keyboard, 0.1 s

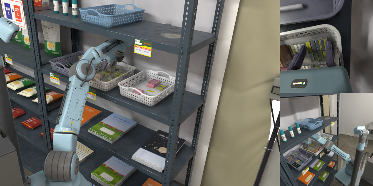R -140 531 1382, -42 87 25, 52 1 85, 55. Base. Camera 574, 2 45 89, 100 -5 0

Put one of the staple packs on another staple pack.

> f2 s1 x10
